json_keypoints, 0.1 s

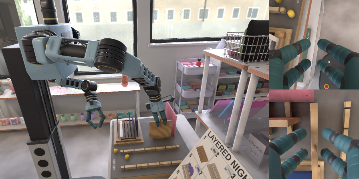R 548 -156 130, 21 0 -98, 0 -100 0, 21, tips 19 -19 131, 19 19 131, -19 19 131, -19 -19 131. L 220 -115 109, 17 -60 -78, -98 -14 -11, 9, tips 19 13 131, 19 -13 131, -19 -13 131, -19 13 131. Base. Camera 352 -891 637, 8 92 -39, 99 -10 -2
{"right": {"points": [522.1, -156.2, 247.4, 547.9, -136.0, 130.1, 547.7, -177.0, 130.2], "thumb": [18.6, -18.5, 131.2], "index": [18.6, 18.7, 131.1], "middle": [-18.6, 18.5, 131.3], "ring": [-18.6, -18.5, 131.1]}, "left": {"points": [199.4, -43.0, 202.2, 205.6, -117.4, 107.1, 234.4, -113.3, 110.2], "thumb": [18.6, 12.5, 131.3], "index": [18.6, -13.0, 130.7], "middle": [-18.6, -12.8, 131.5], "ring": [-18.6, 12.8, 130.7]}, "base": [0.0, 0.0, 0.000]}

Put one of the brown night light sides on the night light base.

{"right": {"points": [522.0, -156.3, 247.2, 547.8, -139.2, 129.9, 547.7, -173.7, 130.0], "thumb": [18.6, -13.5, 131.2], "index": [18.6, 13.7, 131.1], "middle": [-18.6, 12.5, 131.3], "ring": [-18.6, -13.5, 131.1]}, "left": {"points": [199.5, -43.1, 202.1, 205.7, -117.4, 107.0, 234.3, -113.3, 110.1], "index": [18.6, -12.2, 130.6], "ring": [-18.6, 12.8, 130.6]}}
